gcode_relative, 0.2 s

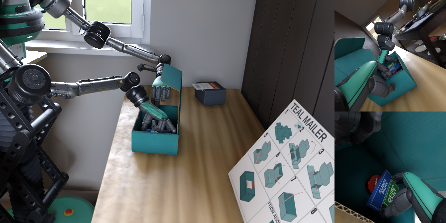R 541 -52 863, 2 -34 -94, 100 6 0, 90, tips 15 -5 125, 24 100 125, 6 100 126, -10 41 57, -21 40 52. L 510 120 907, 3 -43 -90, -5 90 -44, 6, tips 15 -35 125, 23 -56 125, 6 -56 125, -10 -43 56, -22 -42 51. Base. Camera 678 -978 1419, -10 90 -43, 99 13 5

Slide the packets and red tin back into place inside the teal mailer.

T1 G91 G1 X-0.2 Y11.5 Z0.1 A0.0 B0.0 C0.0 S75.0
T1 M100 (ring) -1.1 0.6 -0.3
T2 G91 G1 X0.0 Y0.0 Z0.0 A0.0 B0.0 C0.0 S0.0
